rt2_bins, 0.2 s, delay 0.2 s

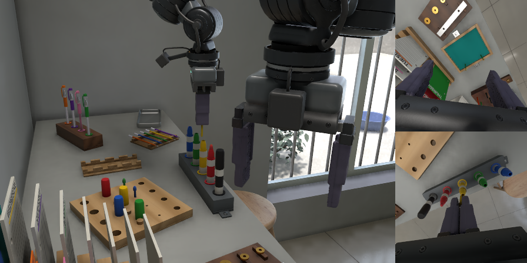R 105 -283 172, 0 0 -100, -87 -49 0, 6. L 463 -13 239, 0 0 -100, 0 100 0, 94. Base. Camera 860 63 442, -85 -40 -34, -43 90 1

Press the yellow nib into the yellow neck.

0 128 128 127 128 128 128 255 128 128 128 128 128 128 0 128 128 128
